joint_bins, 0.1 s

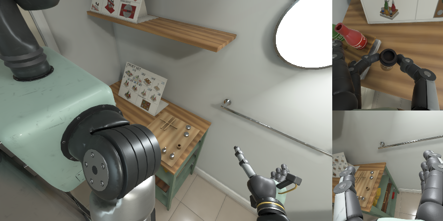R joints -30 25 67 125 -69 13 155, 408 -464 392, 91 35 -21, 30 -92 -25, 126, tips 0 -75 145, 23 74 147, 0 74 147, -23 74 147. L joints -37 16 13 122 6 -43 94, 411 451 117, 68 34 -65, 17 -93 -31, 27, tips 0 24 144, 23 -87 141, 0 -21 146, -23 -89 140. Torso joints 881. Base. Camera 4 -382 851, 58 45 -68, 64 -76 4

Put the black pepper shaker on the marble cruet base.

128 128 128 128 128 128 128 255 128 128 128 128 128 128 128 128 128 128 128 128 127 126 140 125 118 133 150 26 128 128 128 128 128 128 128 128 128 128 128 128 128 128 128 128
